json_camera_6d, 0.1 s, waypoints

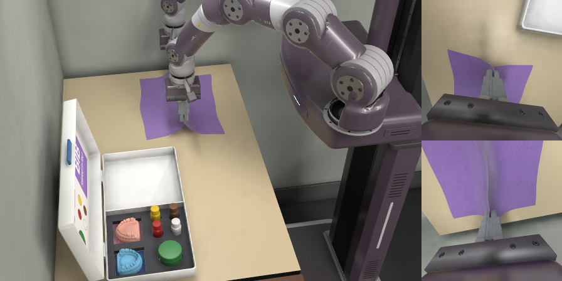R -113 -245 1808, -2 74 67, -99 8 -11, 2. L -78 -72 1615, 0 74 67, -99 8 -9, 2. Base. Camera 1088, 0 -74 -67
{"right": {"position": [-0.113, -0.245, 1.808], "rotation": [0.130, 0.668, -0.732, -0.991, 0.076, -0.106], "gripper": 0.002}, "left": {"position": [-0.078, -0.072, 1.615], "rotation": [0.124, 0.669, -0.733, -0.992, 0.081, -0.095], "gripper": 0.002}, "base": [0.000, 0.000, 0.000]}

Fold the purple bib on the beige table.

{"right": {"position": [-0.112, -0.282, 1.773], "rotation": [0.130, 0.669, -0.732, -0.991, 0.077, -0.105], "gripper": 0.001}, "left": {"position": [-0.077, -0.108, 1.579], "rotation": [0.122, 0.662, -0.739, -0.993, 0.080, -0.092], "gripper": 0.005}, "base": [0.000, 0.000, 0.000]}
